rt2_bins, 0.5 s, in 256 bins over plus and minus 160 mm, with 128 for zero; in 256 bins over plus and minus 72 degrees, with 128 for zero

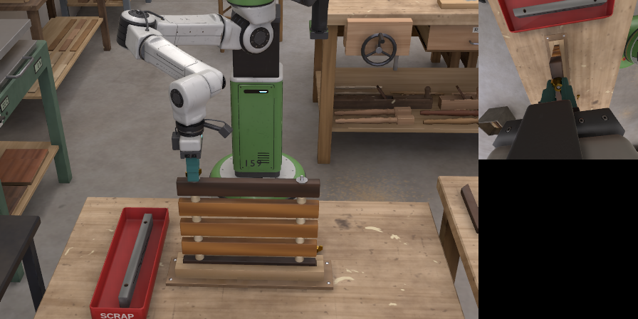R 831 -126 1069, 0 -1 -100, -100 -5 0, 16. Base. Camera 2206 86 1967, -85 -6 -53, -6 100 -2

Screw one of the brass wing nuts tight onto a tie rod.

0 128 128 128 128 128 77 254 128 128 128
